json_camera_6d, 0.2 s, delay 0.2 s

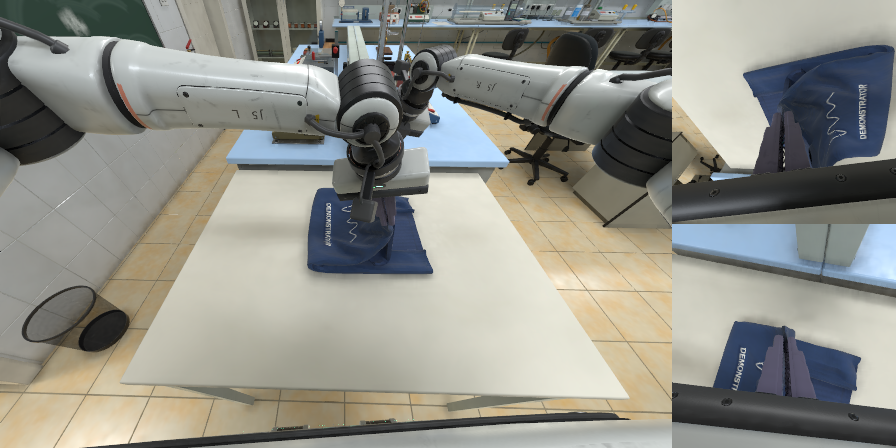R 103 -193 629, -26 30 92, 97 6 25, 5. L 103 -12 447, 28 41 87, -96 6 29, 3. Base. Head -3 48. Camera 1326, 0 -67 -74
{"right": {"position": [0.103, -0.193, 0.629], "rotation": [-0.025, -0.951, 0.308, 0.966, 0.056, 0.253], "gripper": 0.005}, "left": {"position": [0.103, -0.012, 0.447], "rotation": [-0.068, 0.912, -0.405, -0.957, 0.055, 0.285], "gripper": 0.003}, "base": [0.000, 0.000, 0.000], "head": [-0.054, 0.837]}

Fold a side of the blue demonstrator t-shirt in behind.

{"right": {"position": [0.107, -0.190, 0.633], "rotation": [-0.025, -0.951, 0.308, 0.965, 0.057, 0.254], "gripper": 0.003}, "left": {"position": [0.108, -0.008, 0.451], "rotation": [-0.077, 0.911, -0.404, -0.955, 0.049, 0.292], "gripper": 0.003}, "base": [0.000, 0.000, 0.000], "head": [-0.054, 0.838]}
